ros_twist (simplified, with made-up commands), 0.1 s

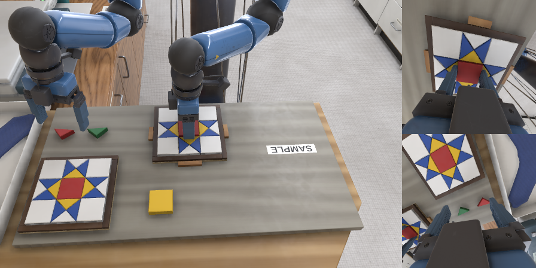R 478 -366 128, 12 -5 -99, -18 -98 2, 94. L 425 -75 52, 0 1 -100, -100 -7 0, 53. Base. Camera 957 -54 669, -63 2 -77, 0 100 2

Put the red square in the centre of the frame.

right_twist: {linear: {x: 0.000, y: 0.000, z: 0.000}, angular: {x: 0.00, y: 0.00, z: 0.00}}
right_gripper: {position: 0.094}
left_twist: {linear: {x: 0.000, y: 0.000, z: 0.000}, angular: {x: 0.00, y: 0.00, z: 0.00}}
left_gripper: {position: 0.068}
cmd_vel: {linear: {x: 0.000, y: 0.000}, angular: {z: 0.00}}
